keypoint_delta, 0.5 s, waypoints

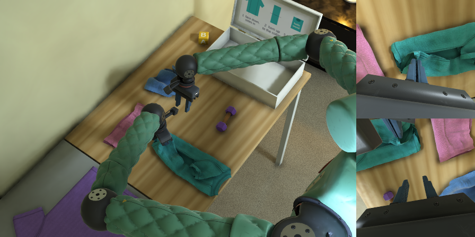R -44 1555 1166, -11 99 -13, -77 0 63, 37. L -115 1622 1042, 16 98 8, 47 0 -88, 2. Base. Camera 1670, -3 81 58, 100 4 0

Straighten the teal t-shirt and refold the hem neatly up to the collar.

R499500500 L481490484497500510497500500 B500500500
